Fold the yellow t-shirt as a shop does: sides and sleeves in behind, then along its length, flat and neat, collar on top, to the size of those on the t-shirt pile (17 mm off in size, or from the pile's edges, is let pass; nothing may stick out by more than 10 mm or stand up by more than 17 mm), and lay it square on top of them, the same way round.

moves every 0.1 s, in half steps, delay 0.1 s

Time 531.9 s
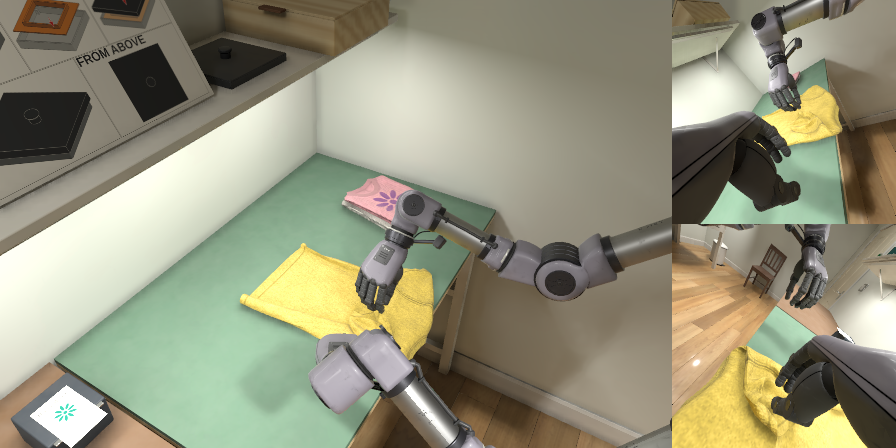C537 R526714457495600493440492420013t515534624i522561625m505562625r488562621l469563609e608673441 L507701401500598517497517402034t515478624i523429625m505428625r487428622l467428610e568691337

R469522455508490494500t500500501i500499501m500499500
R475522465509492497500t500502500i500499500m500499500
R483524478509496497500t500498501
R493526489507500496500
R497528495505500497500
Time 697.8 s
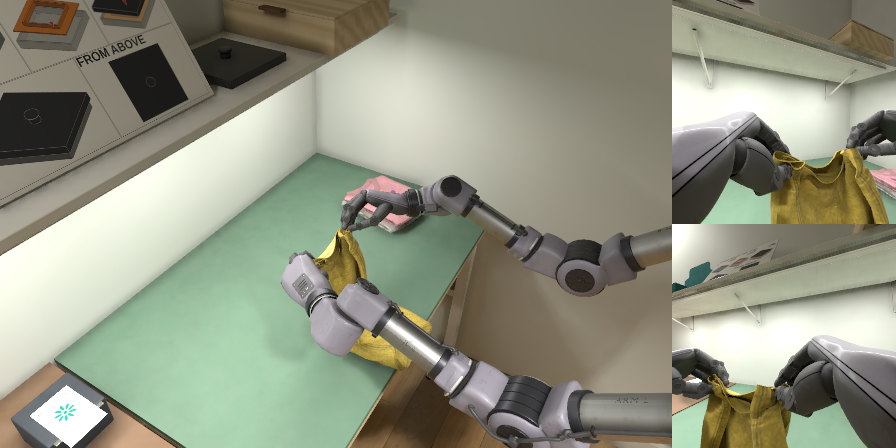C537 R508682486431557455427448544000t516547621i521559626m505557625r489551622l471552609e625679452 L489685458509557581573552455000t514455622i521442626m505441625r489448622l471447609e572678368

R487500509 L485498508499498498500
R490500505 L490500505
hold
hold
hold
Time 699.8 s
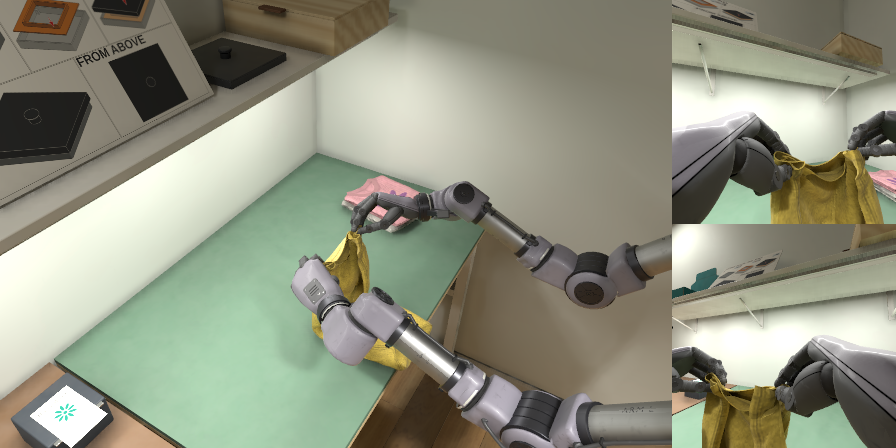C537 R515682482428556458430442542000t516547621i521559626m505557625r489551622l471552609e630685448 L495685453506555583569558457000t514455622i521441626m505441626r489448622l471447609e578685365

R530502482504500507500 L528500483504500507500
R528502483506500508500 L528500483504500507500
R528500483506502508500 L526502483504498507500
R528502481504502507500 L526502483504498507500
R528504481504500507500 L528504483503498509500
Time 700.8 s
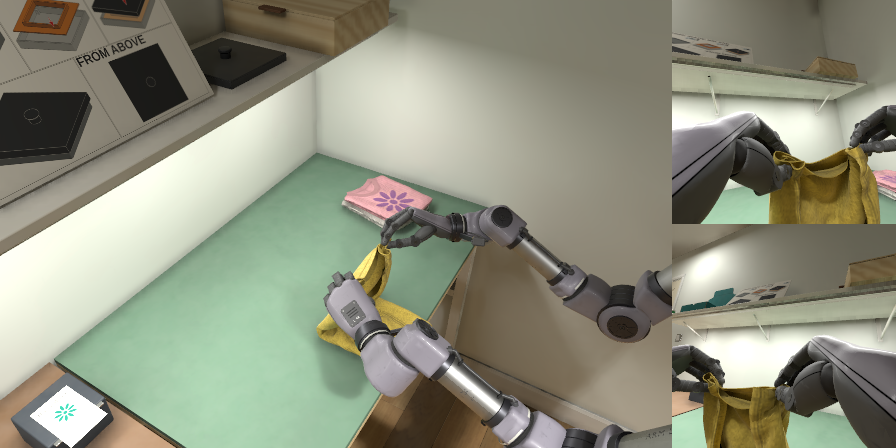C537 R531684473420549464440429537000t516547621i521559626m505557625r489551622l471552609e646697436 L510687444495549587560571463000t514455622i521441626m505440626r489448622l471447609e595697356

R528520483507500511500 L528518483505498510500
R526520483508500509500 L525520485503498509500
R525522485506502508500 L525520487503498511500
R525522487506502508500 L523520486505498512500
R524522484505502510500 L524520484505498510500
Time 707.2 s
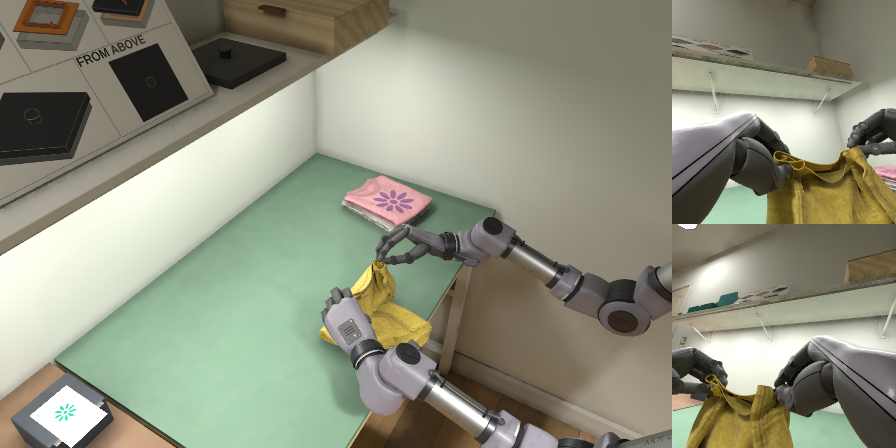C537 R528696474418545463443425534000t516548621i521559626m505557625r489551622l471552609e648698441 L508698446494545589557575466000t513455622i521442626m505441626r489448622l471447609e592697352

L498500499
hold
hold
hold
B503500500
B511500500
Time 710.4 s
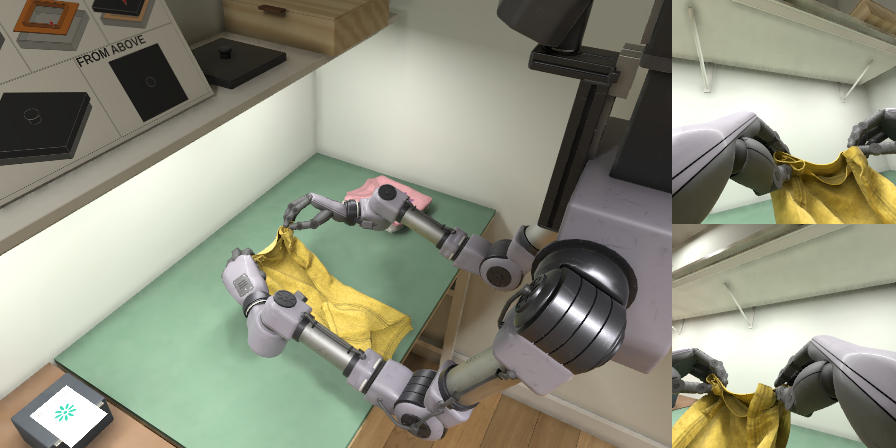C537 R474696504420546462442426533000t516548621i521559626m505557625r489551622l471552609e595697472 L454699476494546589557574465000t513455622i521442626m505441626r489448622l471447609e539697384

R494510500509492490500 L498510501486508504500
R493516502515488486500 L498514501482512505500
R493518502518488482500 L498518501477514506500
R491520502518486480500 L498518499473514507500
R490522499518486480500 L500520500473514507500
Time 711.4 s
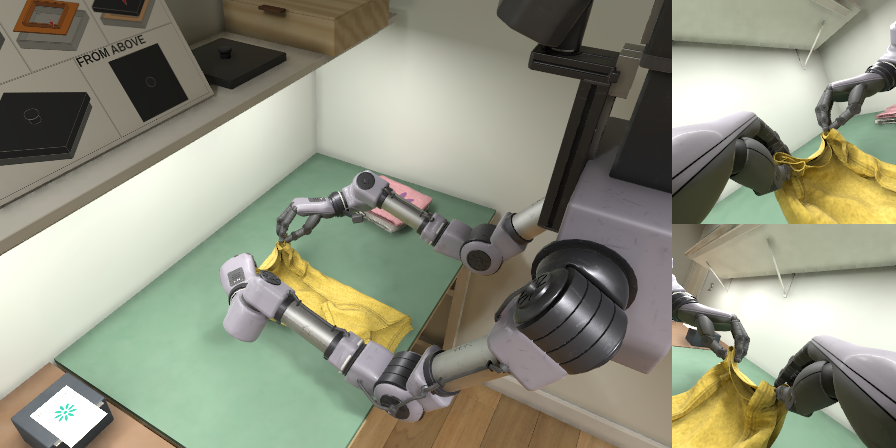C537 R471707505446577466418442500000t516548621i521559626m505557625r489551622l471552609e583690477 L454709476504577564538558428000t513455622i521442625m505441626r489448622l471447609e530691389

R492522500518492480500 L500520500475510507500
R492516500515494484500 L499516502477508506500
R494514498514494488500 L501512502482506505500
R496510499511496491500 L501508502488504505500
R498506499506498493500 L502506501493502504500
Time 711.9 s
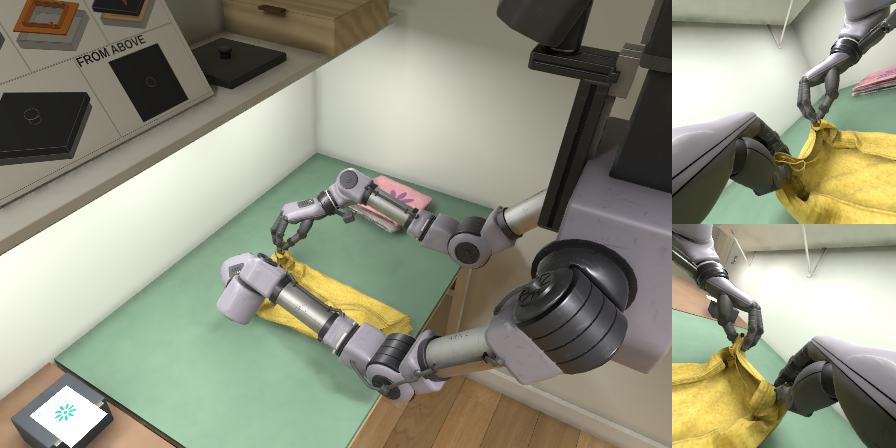C537 R469713505461589476411457486000t516548621i521559626m505556625r489551622l471552609e575685477 L454714475504589545528543414000t513455622i521442625m505441626r489448622l471447609e528687395

L500502500
R500502500
hold
hold
hold
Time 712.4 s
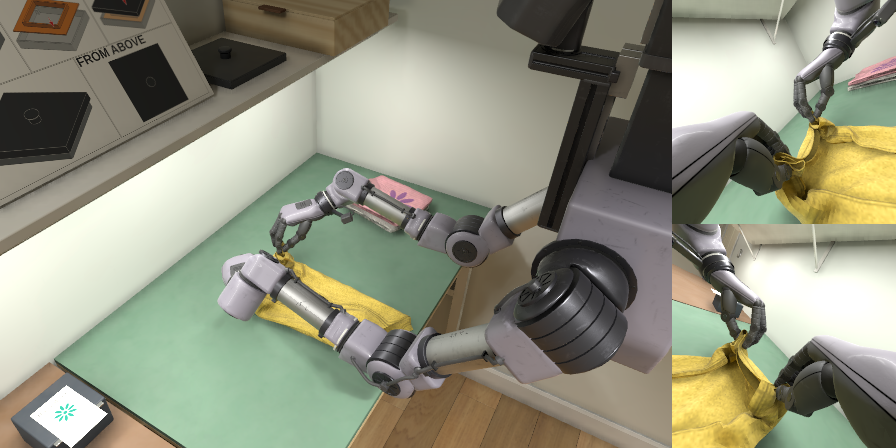C537 R469714505464591478410460484000t516548621i521559626m505556625r489551622l471552609e574684476 L454715475503591542527540412000t513455622i521442625m505441625r489448622l471447609e528686396

B503500500
B515500500
R498498501 B531500500
B540500500
B538500500
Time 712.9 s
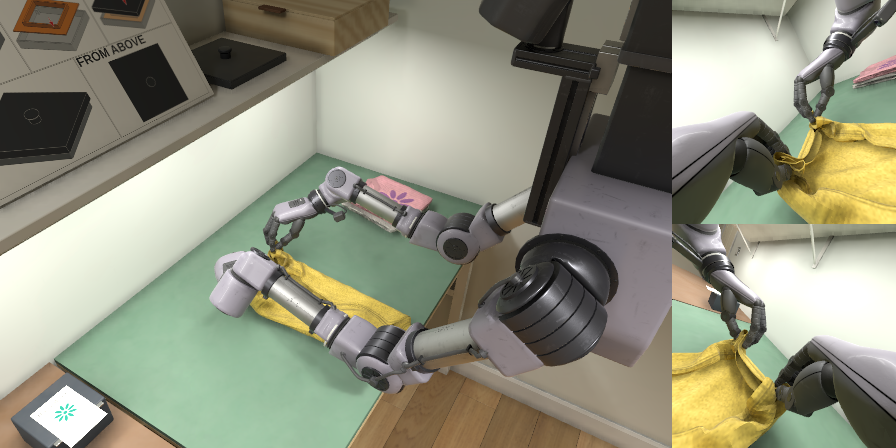C537 R462714509464591478410460484000t516548621i521559626m505556625r489551622l471552609e569684480 L447715480503590543527540413000t514455622i521442625m505441625r489448622l471447609e523686399

B526500500
hold
hold
hold
hold
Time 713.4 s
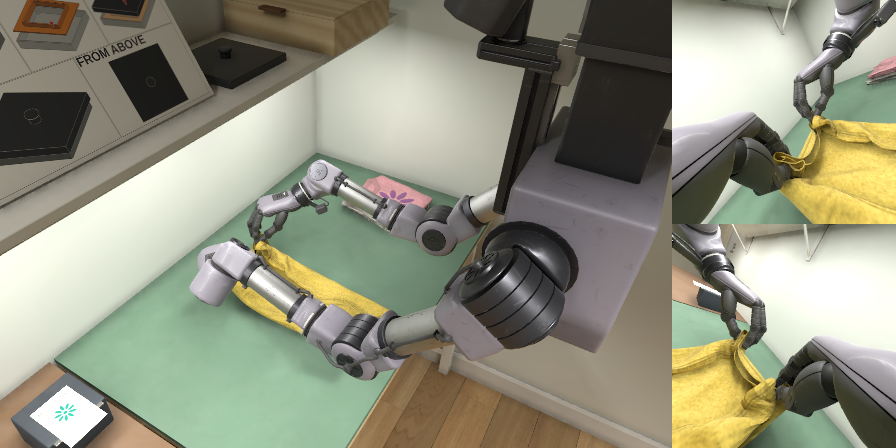C537 R455714514464591478410460484000t516548621i521559626m505556625r489551622l471552609e559684485 L440715484503591542527540412000t514455622i521442625m505441625r489448622l471447609e513686405

hold
hold
hold
hold
hold
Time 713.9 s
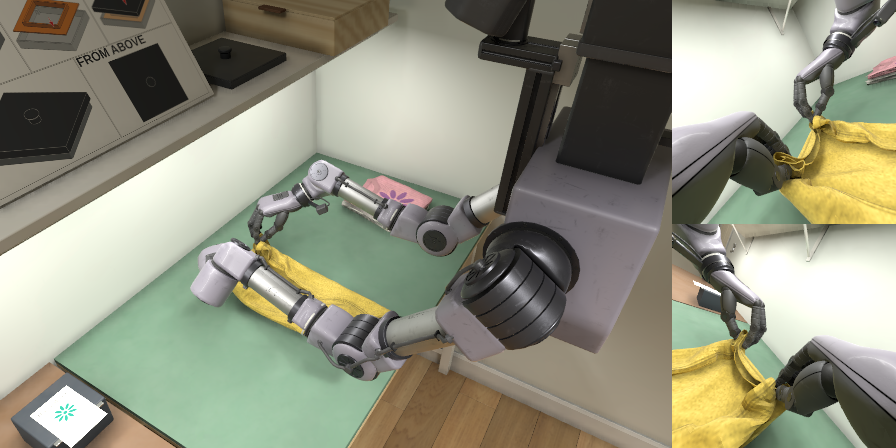C537 R454714514464591478410460484000t516548621i521559626m505556625r489551622l471552609e559684485 L439715484503590542527540413000t514455622i521442625m505441625r489448622l471447609e513686405

hold
R498504501501500498500 L498504501498500499500
R495506503504500495500 L497506503494500500500
R493508502505498491500 L494508505491502502500
R493512504505498489500 L494512507487502500500
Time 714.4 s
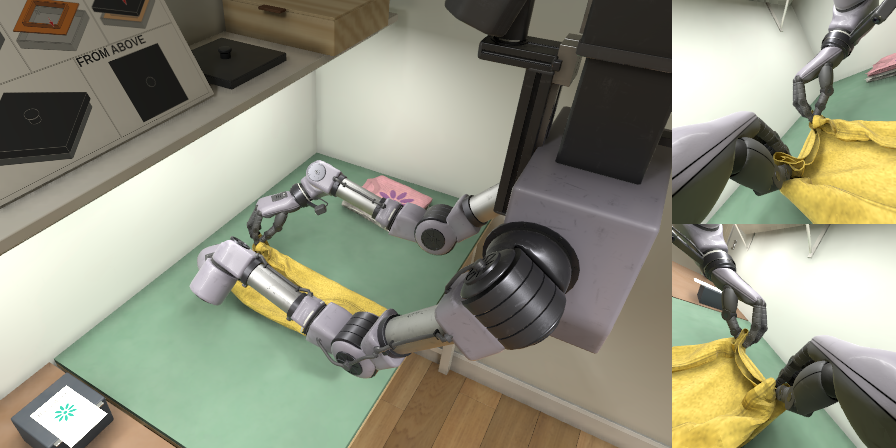C537 R454715514466592479409463483000t516548621i521559626m505556625r489551622l471552609e558683486 L439715485503592540527538411000t514455622i521442625m505441625r489448622l471447609e513685406

R490516505508498488500 L491514508485502500500
R490518505508498486500 L491516508484502499500
R491516503508500486500 L491518508483502501500
R491518503508500486500 L493518508483500501500
R491520503508498486500 L493518508483500501500
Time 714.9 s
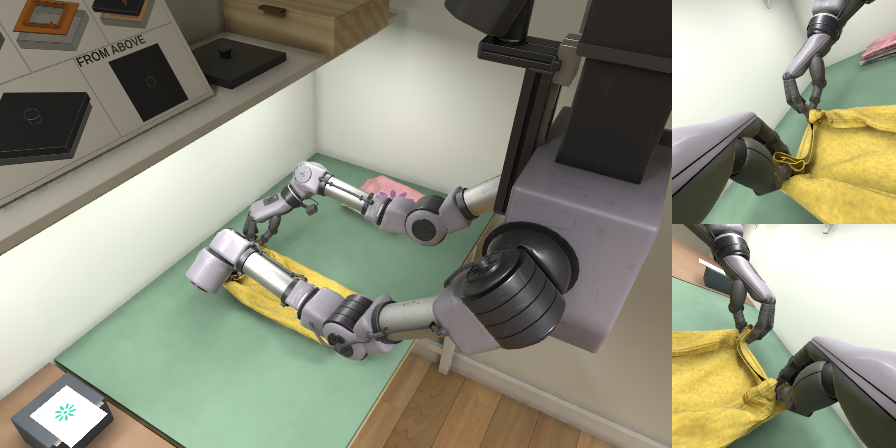C537 R452719515478596485405475480000t516548621i521559626m505556625r489551622l471552609e553677486 L437720486503596527525525406000t514455622i521442625m505441625r489448622l471447609e509680411

R491518503508498486500 L492518506483502501500
R491518503508500486500 L492516506483502501500
R491518503508500486500 L494516507483500501500
R493516502508498486500 L496516507485500500500
R495512503507500490500 L496512505487502500500
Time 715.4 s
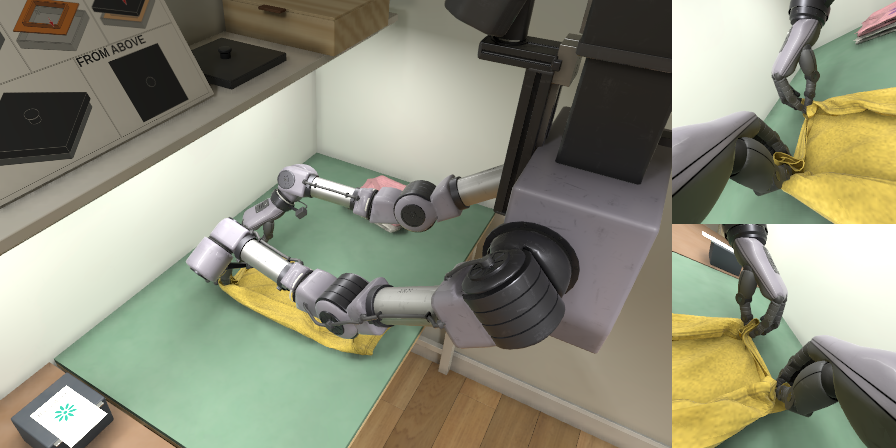C537 R450725517491599492403490477000t516548621i521559626m505556625r489551622l471552609e546668488 L435725488503599511524510403000t514455622i521442625m505441625r489448622l471447609e506672417

R496512501507500492500i498481492 L497508503489502501500
R498510499 L499508502493500502500
R498504499503500497500t503519490 L499506504
R496504499503500503500t502512494i499486494m500495497r500502500l499502500 L498504506501500504500t504486493i499512495m500507497r500499500l500498500
R492502498505500510500t500499500i499493497m500498499r500505500l499505500 L498502508504500507500t502499499i500505498m500503498r500496500l499496500
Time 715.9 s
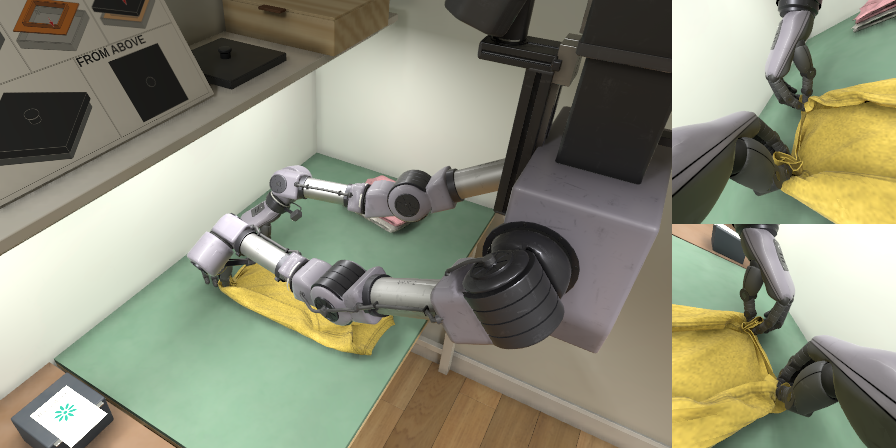C537 R449727517496600497403495477000t516548621i521559626m505557625r489551622l471552609e542663488 L434727489501600505523505403000t514455622i521442625m505441625r489448622l471446609e504667420

R494502498502500513500t499486503i500501499m500504500r499507500l499506500 L500502506510500507500t501512502i500497500m500497500r499493499l498492500
R496500499497500516500t499487503i500498499m500501500l499505500 L501500504517500507500t501510503i500499500m500500499l499495500
R496498499495500517500t499484503i500502499m500505500r499507500l499506500 L499500504519500506500t501513502i500495500m500496500r499493500l499494500
R496498499497500518500t500490502i500502500m500502500r500504500l499504500 L499498504518500503500t501506501i500497500m500499500r500496500l499497500
R496498499496500520500i500505500m500505500r499506500l499506500 L499496504518500503500t500505500i500495500m500495500r500494500l499495500
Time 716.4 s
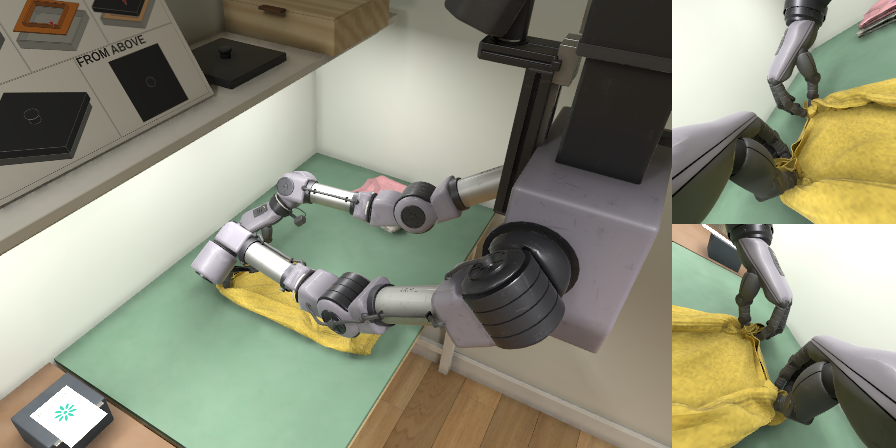C537 R447727516481598496405481477013t515532625i522560625m505561625r488560621l469561609e547670486 L434727491496598519523519404015t515469624i522439625m505439625r488439621l469438609e507673417

R496498499494500519500t500498500i500502501m500502501r500502500l499503500 L499496504518500503500t500501500i500498500m500498500r500498500l500498500
R496496499495500515500t500496499i500505500m500504500r500505500l499505500 L499496504517500505500t500503500i500496500m500495500r500496500l499496500
R496496499496500513500t500499499i500501500m500501500r500501500l500501500 L499496504513500504500t500501500i500498500m500498500r500498500l500498500
R498496499t500496500i500504500m500504500r500504500l499504500 L499496502508500502500t500505500i500495500m500495500r500495500l499495500
R500496500t500499500i500502500m500502500r500502500l500502500 L500494500t500502500i500498500m500499500r500498500l500498500
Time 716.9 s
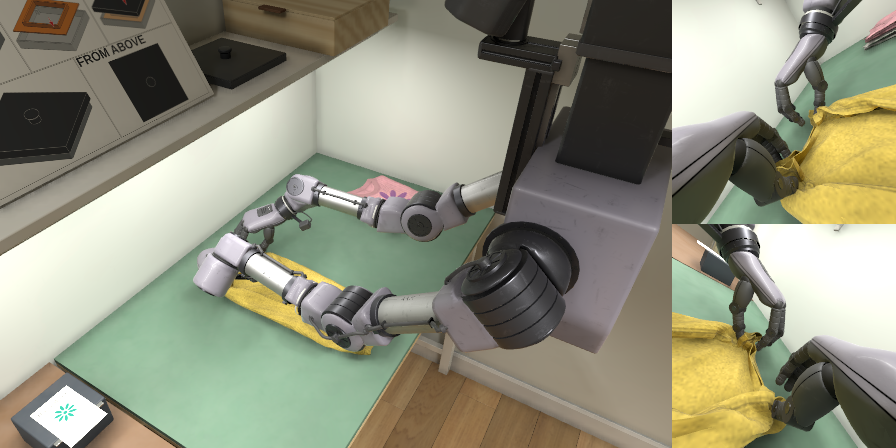C537 R446726516469595492408468478021t515528624i522564625m505564625r488565622l468565609e550674486 L433726492492595531522532408022t515471624i522435625m505434625r488434621l468434609e508677414

R498490501t500496500i501505500m500505500r500505500l499505500 L500492500t500505500i500496500m500496500r500496500l499496500
R498486499t500499500i500502500m500501500r500501500l500501500 L500488500t500502500i500499500m500499500r500499500l500498500
R500480500t500496500i500505500m500504500r500504500l499504500 L502482501t500505500i500495500m500495500r500495500l499495500
R502480501t500499500i500502500m500502500r500502500l500502500 L500478500t500502500i500498500m500498500r500498500l500498500
R503478503t500496500i500505500m500505500r500505500l499505500 L499476498t500504500i500495500m500495500r500495500l499496500
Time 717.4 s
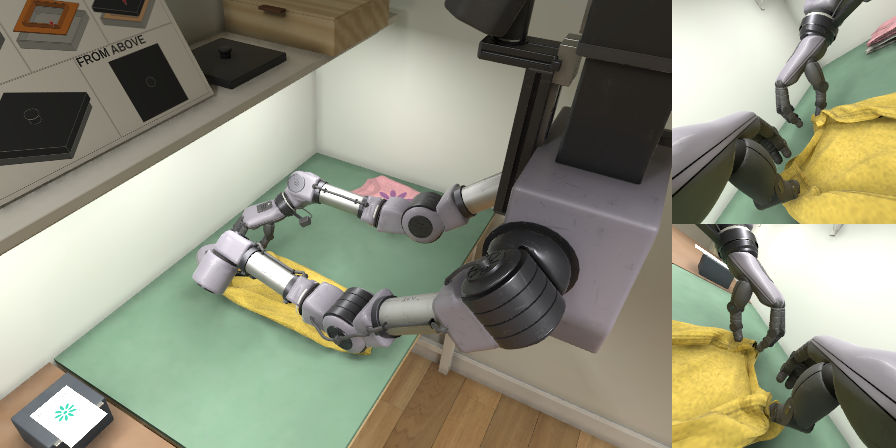C537 R446722516469595492408468478030t515524624i522569625m505569625r487569622l467570609e550675486 L433722492492595531522532408032t515477624i523430625m505429625r487429621l467428609e509678414

R505476504t500499500i500501500m500502500r500501500l500501500 L497474495498500499500t500502500i500499500m500499500r500499500l500499500
R510474507501500496500t500496500i500504500m500504500r500504500l499504500 L497474489496500499500t500505500i500496500m500496500r500496500l499496500
R514474510502500494500t500495500i500504500m500504500r500504500l499504500 L494474484496500499500i500497500
R517474513502500494500m500504500 L492476479494500498500
R520476516502500492500t500499500i500501500m500501500r500501500l500501500 L490476476492500498500t500501500
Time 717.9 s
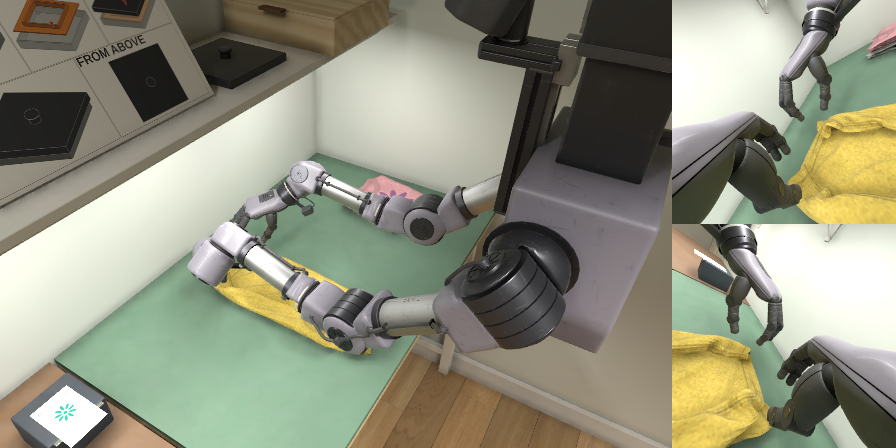C537 R448715518471595493407470478040t515520624i523574625m505575625r487575622l466575609e551676486 L432716489493595529522530407042t515482624i523425625m505425625r487424621l466424609e509678413

R520480516502500492500t500499500i500501500m500501500r500501500l500501500 L492478479492500498500m500499500r500499500l500499500
R517482513502500494500 L493482481494500498500
R512488510 L496486486496500499500
R507494506499500498500 L497492491
R503496503
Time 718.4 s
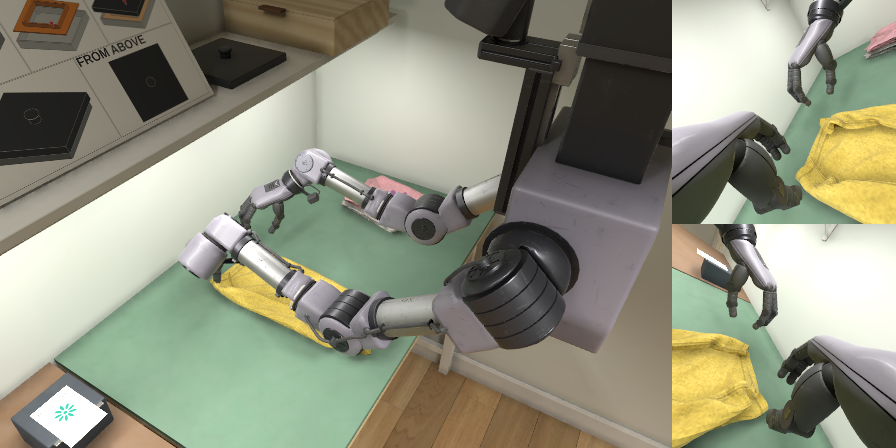C537 R453711521476597494406475477043t515518624i523576625m505576625r487576622l466577609e552677487 L431711484494597524522525406044t515482624i523424625m505424625r487423621l466423609e507678412

hold
hold
hold
L504500499500502500500
L510500501502508501500t500501500i500499500m500499500r500499500
L518502501504514501500
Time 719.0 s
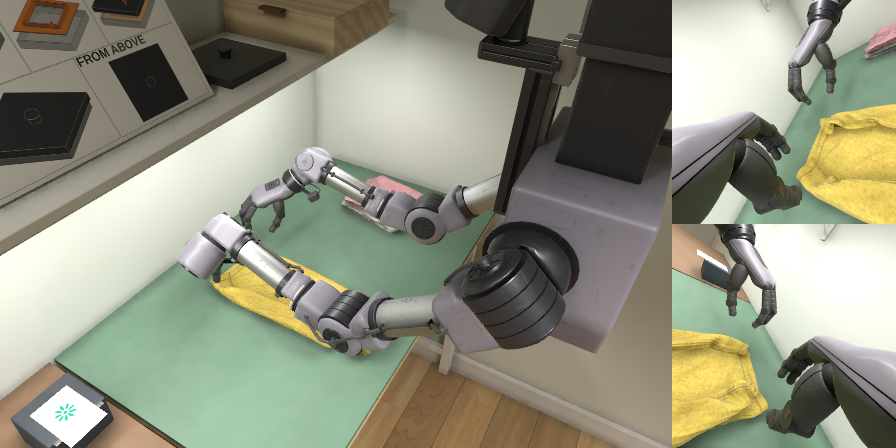C537 R453710522476597494406476478043t515518624i523576625m505576625r487576622l466577609e552677487 L431710484494597524521525405044t515483624i523424625m505424625r487423621l466423609e507678412

L525504501504520501500t500502500i500498500r500499500l500499500
L532504503506528500500t500501500
L539504503509534498500t500502500m500499500r500499500l500498500
L539508501511536499500t500501500i500499500
L541512502509536498500t500501500i500499500m500498500r500498500
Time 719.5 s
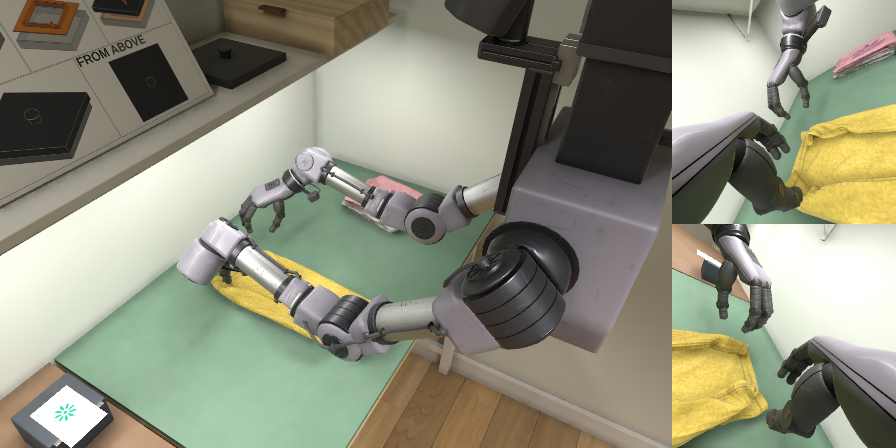C537 R453710522476597494406476478043t515518624i523576625m505576625r487576622l466577609e552677487 L440711484501595530498530405047t515484624i523422625m505422625r486422621l465422609e507679410

L536512505509532498500t500501500l500499500
L530512505507528498500i500499500
L524514503505522497500
L520516502504514499500
L514516502502508499500
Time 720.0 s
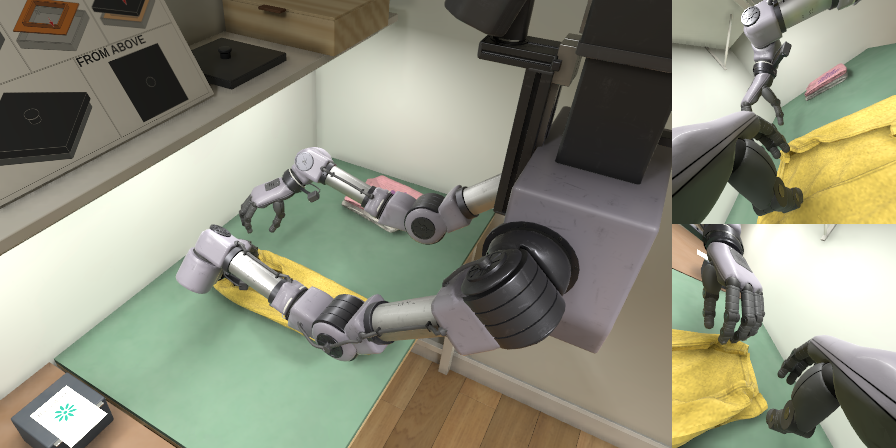C537 R453710522476597494406476478043t515518624i523576625m505576625r487576622l466577609e552677487 L449715486510593535474537411050t515485624i523421625m505421625r486421621l465421609e505677409

L508520500
L504520501
L502524501
L504526501
L501524502
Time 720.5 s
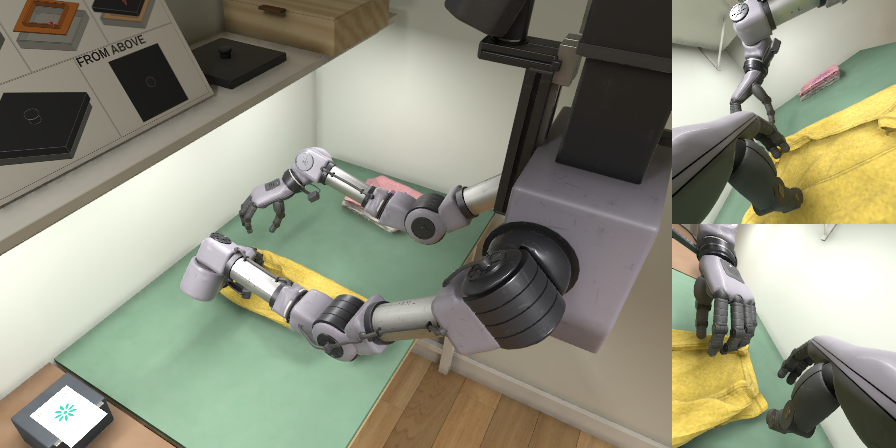C537 R453711522476597494406476478043t515518624i523576625m505576625r487576622l466577609e552677487 L451721486512593536472537412050t515485624i523421625m505421625r486421621l465421609e505678409

L499520502
L500516500
L500512500
L500508500
hold
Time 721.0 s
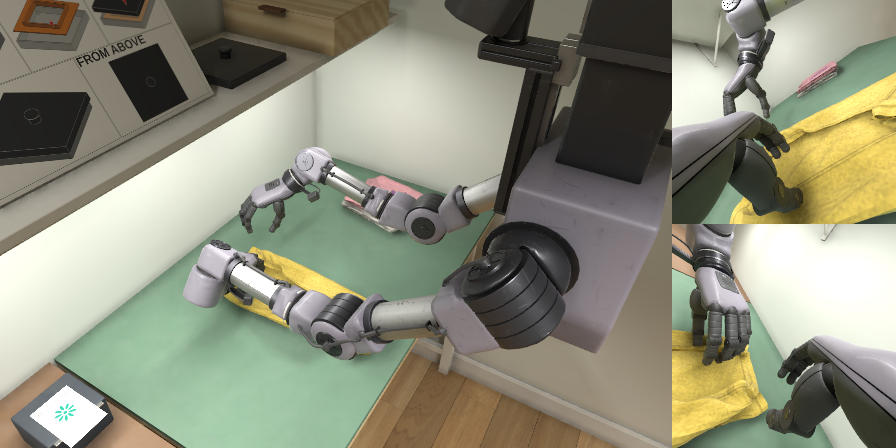C537 R453711522476597494406476478043t515518624i523576625m505576625r487576622l466577609e552677487 L451725486511593536472537412050t515485624i523421625m505421625r486421621l465421609e504677409

L501502502
L503502503
L505500506
L505500510
R500500500 L507500512
L507500512t501500500
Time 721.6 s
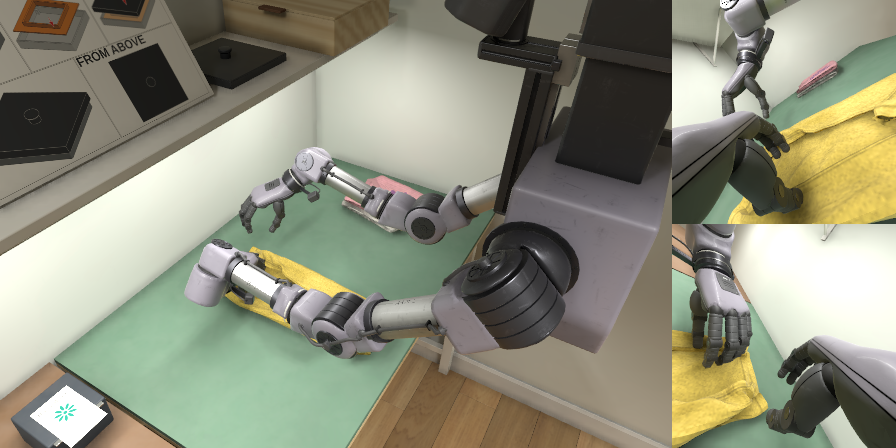C537 R453711522476597494406476478043t515518624i523576625m505576625r487576622l466577609e552677487 L451725488511593536472537411050t515486624i523421625m505421625r486421621l465421609e505676410

L507502511
L507500511
L507500511
L507502512
L505502512
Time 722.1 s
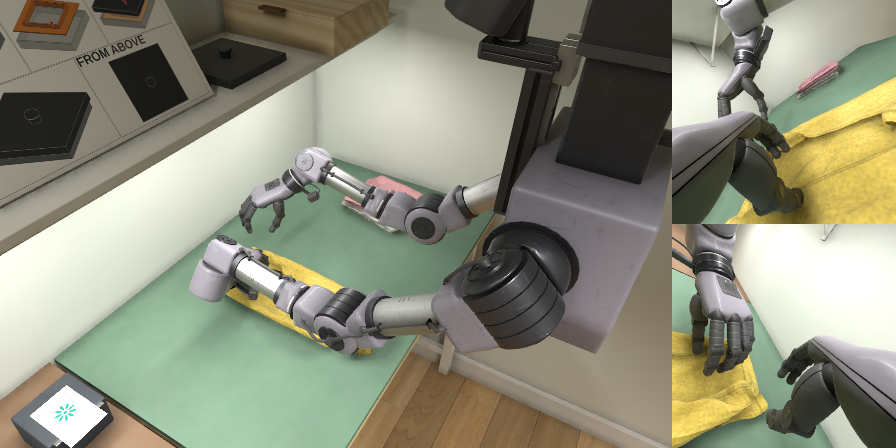C537 R453710522476597494406476478043t515518624i523576625m505576625r487576622l466577609e552677487 L453725490511593536472537411050t515486624i523421625m505421625r486421621l465421609e505676412

L505500510
L506500508
hold
L501500502t499500500
hold
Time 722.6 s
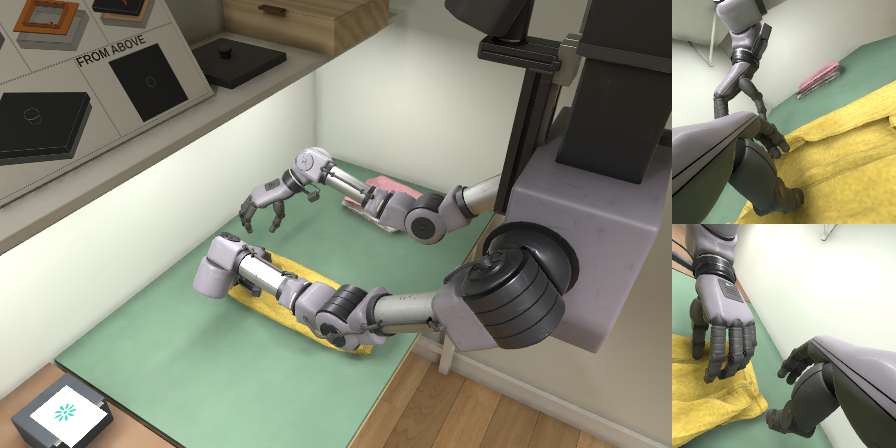C537 R453711522476597494406476478043t515518624i523576625m505576625r487576622l466577609e552677487 L454725493511593536472537411050t516486624i523421625m505421625r486421621l465421609e506676413

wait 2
Lt500499500
hold
R502500499500498500500 L500498500
R507500496499496502500t500499500i500501500m500501500r500501500 L500492500
R513498491499494502500 L500486500
R516498488499490504500r500501500l500501500 L500482500
R520500483498488506500 L499478498
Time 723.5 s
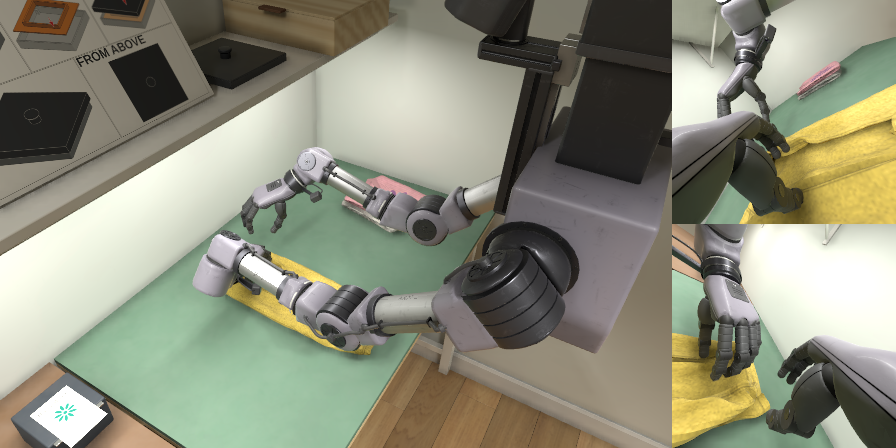C537 R454710521476597493407475475044t514518624i523577625m505577625r487577622l466577609e554678487 L454724493511593536472537411050t515486624i523421625m505421625r486421621l465421609e506676413

R523500480498486506500t501498500i500501500m500501500r500501500l500501500 L497474495
R526500476498484506500l500501500 L494474492500498500500
R524500474498482506500i500501500m500501500r500501500l500501500 L488476490498494501500
R525500472496482507500t500499500i500501500m500501500r500501500l500501500 L481478486496492501500
R523500471496482507500t500499500i500501500m500501500r500502500l500502500 L477478481496490501500t500498500i500501500r500501500
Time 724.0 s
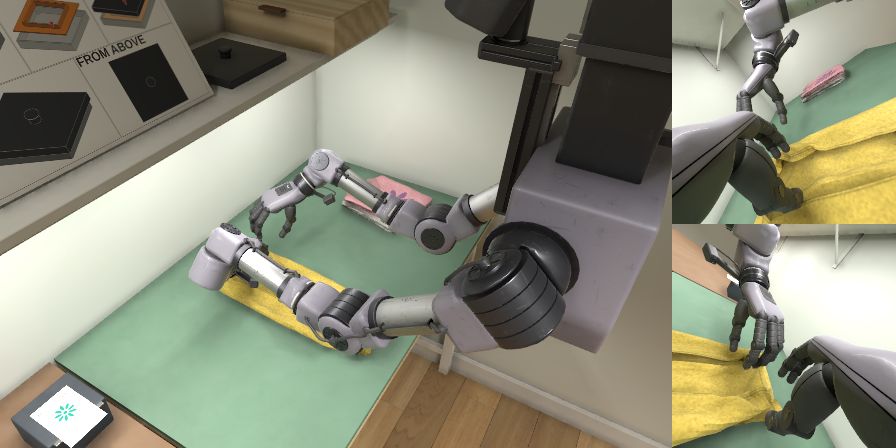C537 R460710515472595488412469463047t515516624i523578625m505578625r486578622l465578609e559683486 L453717491510593535474537411050t515486624i523421625m505421625r486421621l465421609e507677412

R524502469496482505500i500501500 L468478476496486501500t500493500i500503500m500501500
R523502465496480507500t500498500i500502500m500501500 L462482472493482502500t500499500i500500501m500500501l500501500
R524506461494480507500m500501500 L455482468491478502500t500496500i500502500m500502500r500501500
R523508457494478507500i500502500m500502500r500501500l500501500 L454484465491478502500t500502500i500501500m500502500r500501500l500502500
R522512452494478507500 L452488465491478502500i500501500
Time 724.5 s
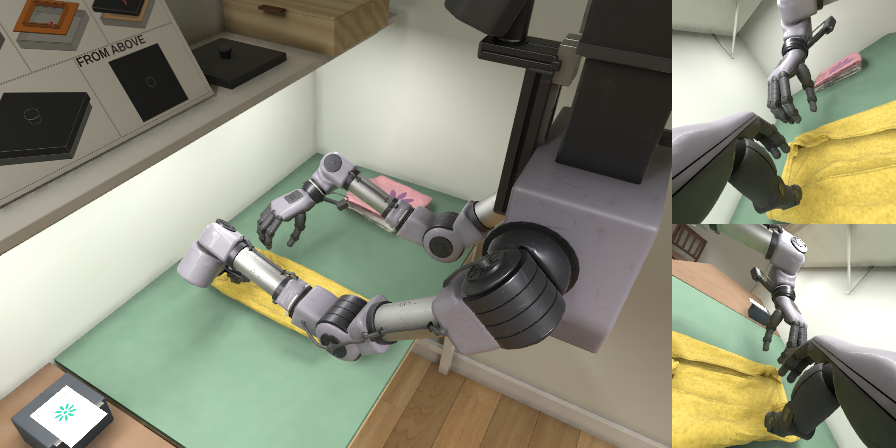C537 R467710505468593480422462449050t515514624i523579625m505579625r486580622l465580609e564688484 L444712484504595531487531406046t515482624i523422626m505421626r486421621l465421609e506678409

R518512453494480507500t500499500i500501500r500502500l500502500 L455492468492480500500t500501500r500501500
R517516457494482507500m500501500 L464492473494482500500m500501500r500501500
R513516464494484505500 L473494479496486501500
R509520476498490501500 L481498486498490501500
R505520485 L490500493
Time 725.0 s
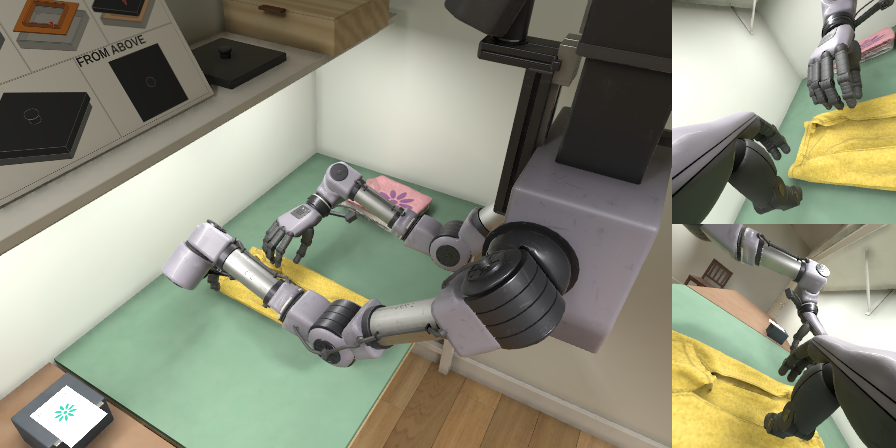C537 R472714493467589469435455439053t515513624i524581625m505581625r486581622l465582609e567691481 L433709476499597525504525403045t515483624i523423626m505423625r487423621l466422609e503678406

R500524492500498500500
R501526496 L500500500498500499500
R500528500
R500526500
R500522500
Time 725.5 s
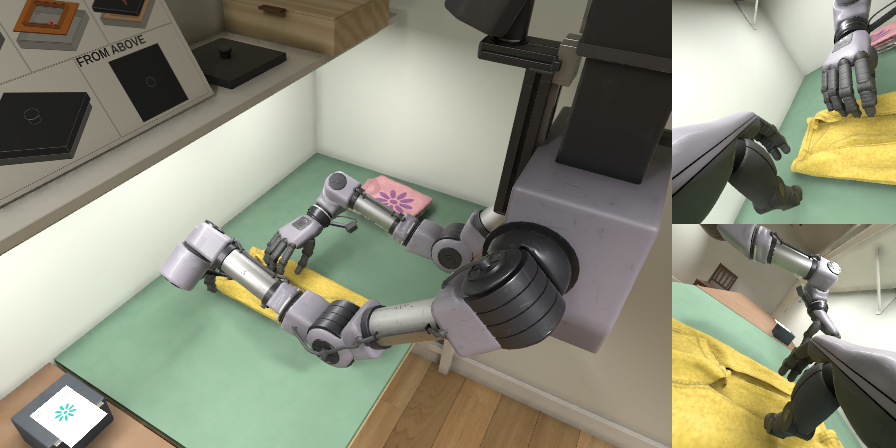C537 R472721491468589468437455437053t515513624i524581625m505581625r486581622l465582609e568691479 L431709475499597524506524403045t515483624i523423626m505424625r487423621l466422609e502678406

R500518500
R500512500
hold
R499502498
R497502495t500499500
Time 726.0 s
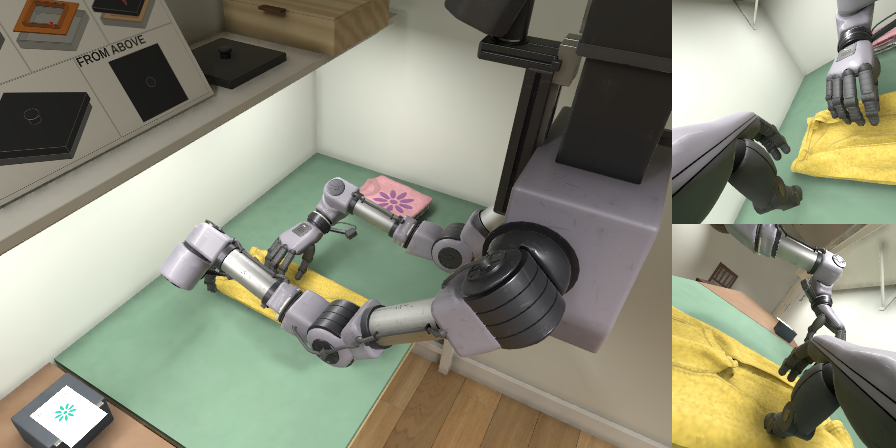C537 R472725491468589469436455437053t515513624i524581625m505581625r486581622l465582609e568692480 L431709475499597524506524403045t515483624i523423626m505424625r487423621l466422609e502678406

R493500494
R492500493
R492500493
R493500494
R495500494
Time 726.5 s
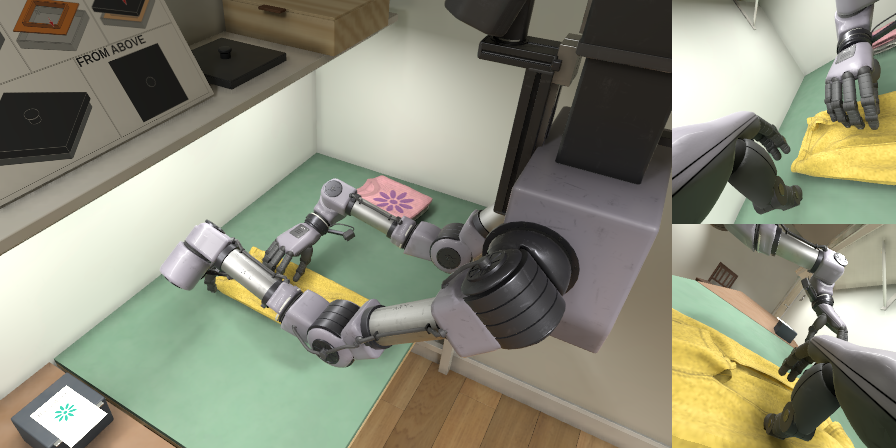C537 R471725489468589469436455437054t515512624i524581625m505581625r486581622l465582609e567691479 L431709475499597524506524403045t515483624i523423626m505424625r487423621l466422609e502678406

R497500497
R496500499
R495498503498502501500
R492498506498504501500
R488498511500506500500
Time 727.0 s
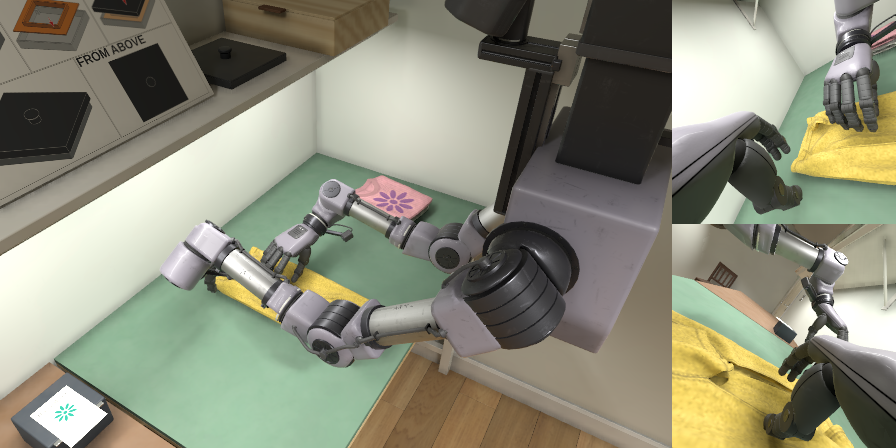C537 R469724489467589468436454438054t515512624i524581625m505581625r486581622l465582609e566690479 L431709475499597524506524403045t515483624i523423626m505424625r487423621l466422609e502678406

R486498512502506501500t499501500
R485498514500508500500
R483498516500510500500
R480498517500510500500
R478498518500512500500
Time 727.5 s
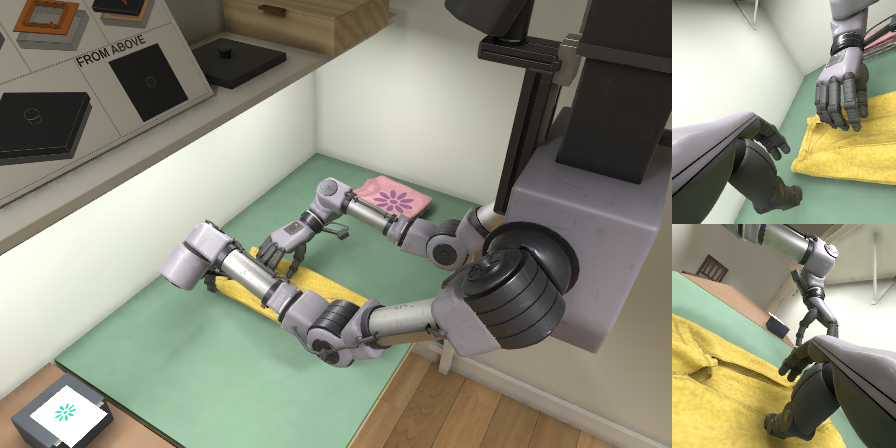C537 R466724492466589470432455442053t515513624i524581625m505581625r486581622l465582609e565689480 L431709475499597524506524403045t515483624i523423626m505424625r487423621l466422609e502678406

R480500517500512500500
R480500517500512500500t501500500
R480500517499512502500
R480500517499514502500
R480500517499514502500
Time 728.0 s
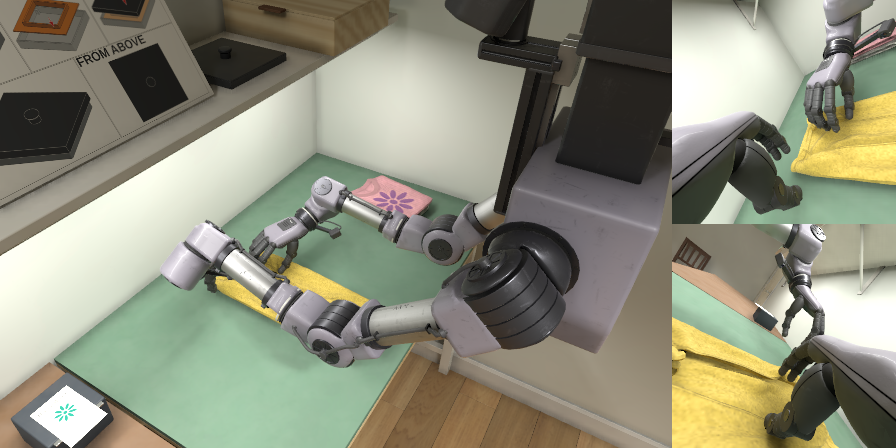C537 R460724497462589474426454450053t515513624i524581625m505581625r486581622l465582609e562687482 L431709475499597524506524403045t515483624i523423626m505424625r487423621l466422609e503678406

R479500515499514502500
R478500517502514501500
R480500517502514501500t499500500
R478500517499514502500
R479500515499512502500
